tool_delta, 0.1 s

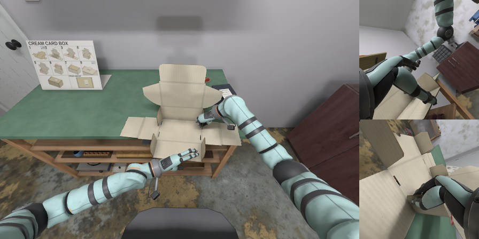R 115 534 416, 0 96 26, -100 0 1, 0, tips 14 32 103, 18 42 104, 3 41 104. L 35 507 213, 73 62 30, -56 79 -27, 81, tips 13 10 103, 18 -89 104, 4 -90 106. Base. Head 1 44. Camera 1390, 0 76 65, 100 0 0

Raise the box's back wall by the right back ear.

R500499502500501500500t505519492i499494498m501491495 L515507508516506505499t500500500i501499500 B500500500
